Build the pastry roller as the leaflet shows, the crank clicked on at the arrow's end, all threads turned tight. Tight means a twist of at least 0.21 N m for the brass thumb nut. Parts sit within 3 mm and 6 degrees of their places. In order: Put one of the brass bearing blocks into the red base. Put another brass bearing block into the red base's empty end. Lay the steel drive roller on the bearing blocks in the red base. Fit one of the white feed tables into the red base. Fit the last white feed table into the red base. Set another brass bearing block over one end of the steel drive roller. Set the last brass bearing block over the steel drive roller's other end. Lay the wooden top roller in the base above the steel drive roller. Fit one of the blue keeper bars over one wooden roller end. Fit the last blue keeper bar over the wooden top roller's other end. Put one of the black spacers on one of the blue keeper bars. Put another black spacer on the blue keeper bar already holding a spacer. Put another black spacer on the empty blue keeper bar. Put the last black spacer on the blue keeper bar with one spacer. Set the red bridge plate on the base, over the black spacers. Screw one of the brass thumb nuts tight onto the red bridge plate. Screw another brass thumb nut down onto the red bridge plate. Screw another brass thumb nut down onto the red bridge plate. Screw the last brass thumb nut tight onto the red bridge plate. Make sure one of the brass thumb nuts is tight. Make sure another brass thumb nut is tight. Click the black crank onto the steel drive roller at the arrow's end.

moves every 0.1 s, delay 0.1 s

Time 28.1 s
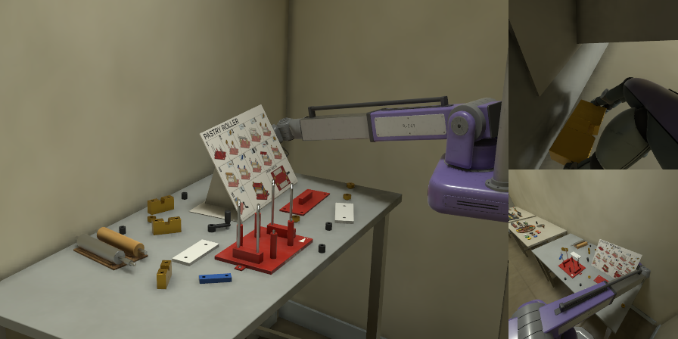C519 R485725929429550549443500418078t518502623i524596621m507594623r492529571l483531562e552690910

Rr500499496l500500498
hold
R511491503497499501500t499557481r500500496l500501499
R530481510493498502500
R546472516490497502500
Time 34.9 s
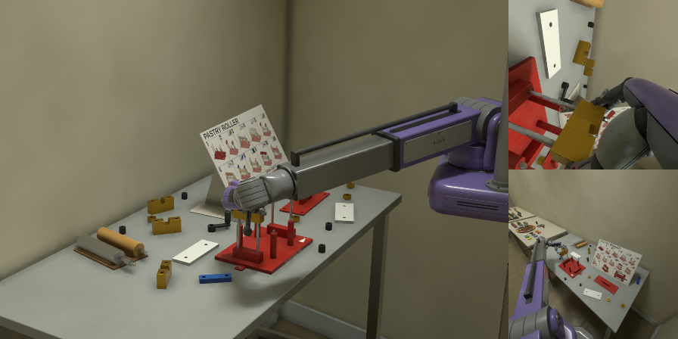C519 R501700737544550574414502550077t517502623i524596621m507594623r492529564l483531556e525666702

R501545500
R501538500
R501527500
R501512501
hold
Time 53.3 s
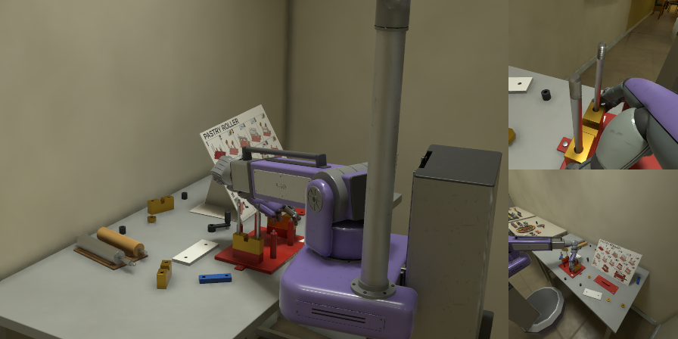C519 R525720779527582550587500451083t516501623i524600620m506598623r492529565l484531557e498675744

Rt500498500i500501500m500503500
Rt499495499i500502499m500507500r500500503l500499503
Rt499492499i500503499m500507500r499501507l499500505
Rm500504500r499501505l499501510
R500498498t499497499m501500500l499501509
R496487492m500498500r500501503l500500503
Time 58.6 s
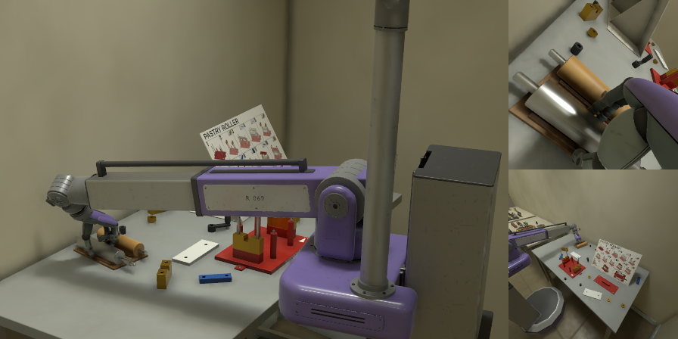C519 R401731744503600496567500574045t515518622i524580623m506576623r491531578l482532570e406677713

Rt500502500m500495500
Rm500501500
Rt499499500i500498500
hold
hold
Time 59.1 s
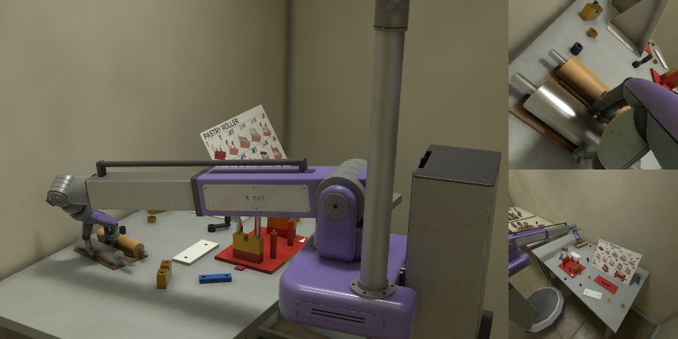C519 R401731744503600496567500574042t515519622i523579623m506573623r491531578l482532570e406677713

Ri500497500
Ri500494500
Ri500492500
Ri500492500
Ri500492500
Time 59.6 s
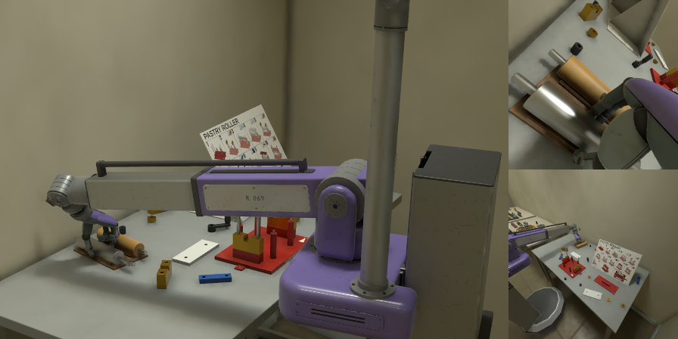C519 R401731744503600496567500574040t515517622i524571623m506575623r491531578l482532570e406677713

Rt501511498i500493499m500495499
Rt503531490i498483495m500484495r500499496l501499498
Rt506547478i496473491m499476490l501499496
R501499500t507549474i496469489m499476489r500499496l502499496
R502496500t507549474i496467488m499475489r500499496l502500496
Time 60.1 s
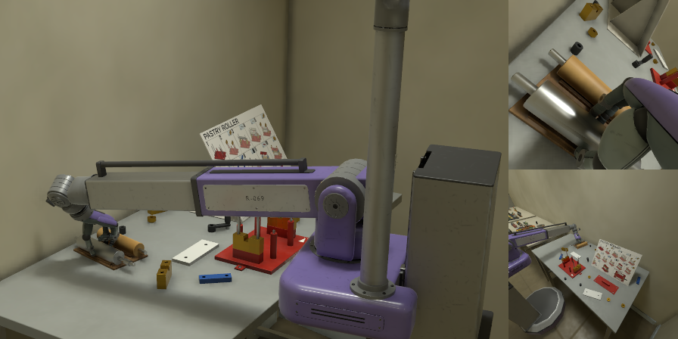C519 R401732744503600496567500574033t515522621i522569623m506570622r491531575l482531567e406677713

R503485501500498500500r500499496l502500496
R505472502500494500500t507549473r500499496l501499496
R508466503500489500500t508550472i495470489r500499496l501499496
R511467504500485500500r500499496l500499496
R513470505500482500500
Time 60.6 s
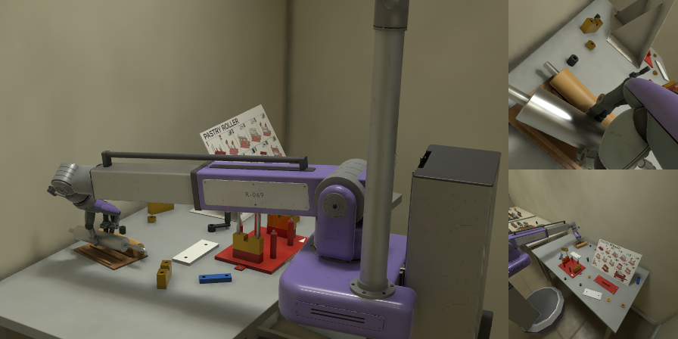C519 R403722745504600497559500581032t512521622i526567623m511569622r491529571l483530561e409670712

R514472506500480500500t511550471m494475488r500499496l500500498
R514474506501479500500t512550471m494474488r500500496l501501498
R514473506501480500500
R514473505500480500500r500500496
R514474505500480501500
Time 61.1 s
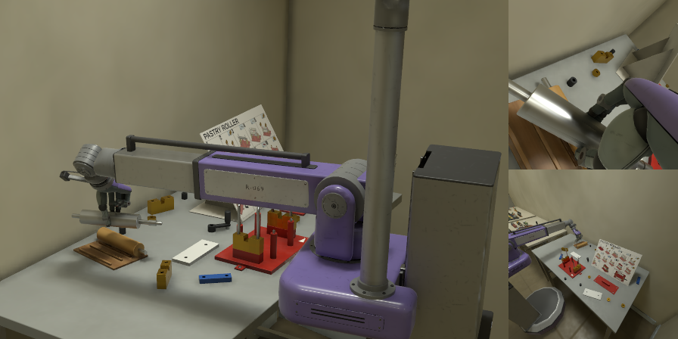C519 R409709748505600499527500596032t514521622i526567623m512569622r492529566l484531557e424658710

R514473505500480501500
R514473505500480500500
R514473505500480500500
R514474506500480500500t510550471m493474487l500500501
R514474506500480501500
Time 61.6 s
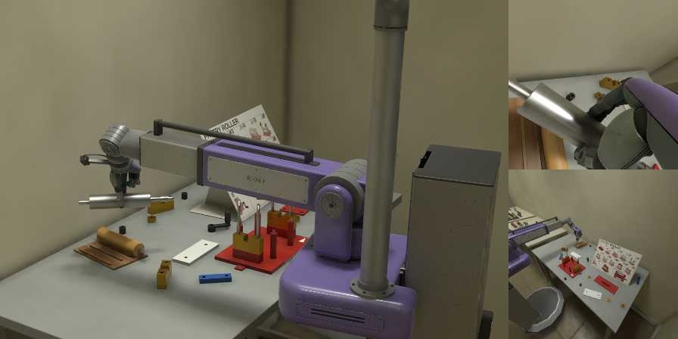C519 R416696751505600500491500600032t515521622i525568623m512569622r492528565l484531556e440647710

R514474505500480501500
R514473505500481500500
R514473506500480500500
R514473505500480500500
R514475505501481500500
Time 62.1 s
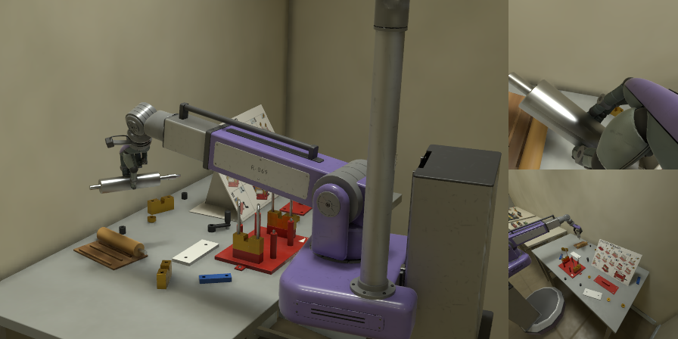C519 R422684754505600502456500590032t518521622i525568623m512568622r492528565l483531556e455637714

R509483503500488500500
hold
R501497500
hold
hold
B498499500
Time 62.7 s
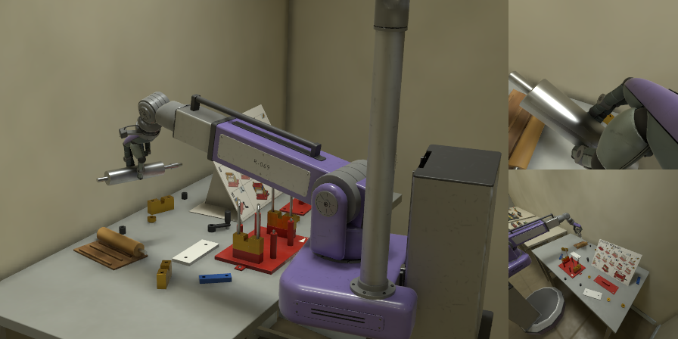C519 R425679755505600503444500583032t518521622i525568623m511568622r492528565l483531556e461632717

B490496500
B480492500
R504496500500500501500 B469488500
R504497500t507551470i495471490m494474487r500501498 B459484500
B451481500
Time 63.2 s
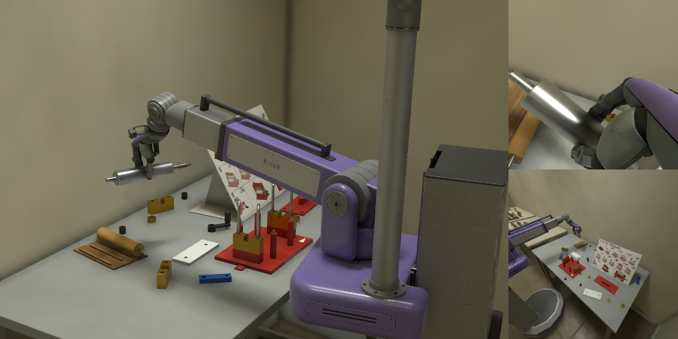C519 R433679755504600503444500583032t519521622i525568623m511568622r492528565l483531556e470632717

Rm496475487 B444478501
Rt503550471i497468489m502481492 B440477501
Rt499550471i497467488m504485493 B437476500
B437476500
Rt496549472m501481491 B438475500
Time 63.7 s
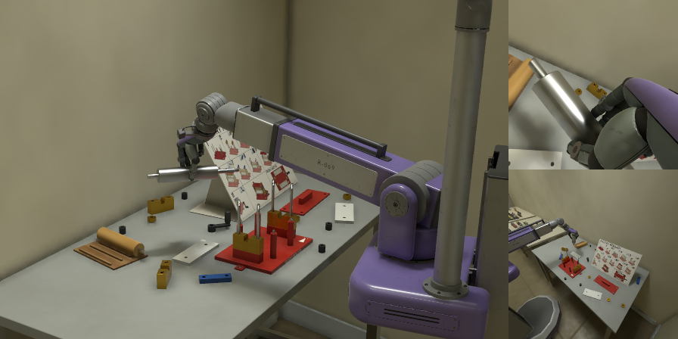C519 R465679755504600503444500583031t526522621i523570623m504566622r492529564l483531556e501632718

Ri494469489m500479490 B441476501
Ri493470490m499477489 B445478500
Ri492471490m499475488 B452482500
Ri491473491m498473487 B462485500
Ri496469489 B471489501
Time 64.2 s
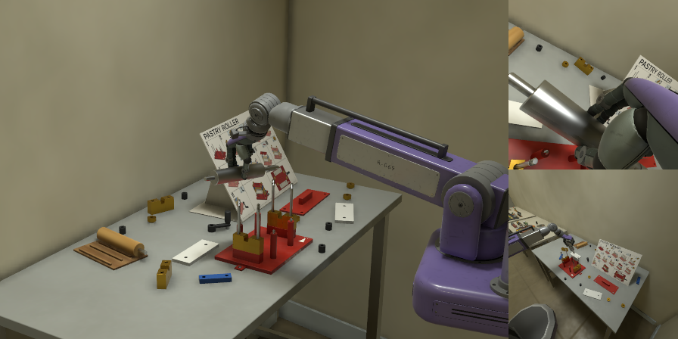C519 R497679756504600503444500583032t515522621i524569623m506570623r492529564l483531556e533632718

Ri500466488 B481493500
hold
hold
Ri497470489m494473486
hold
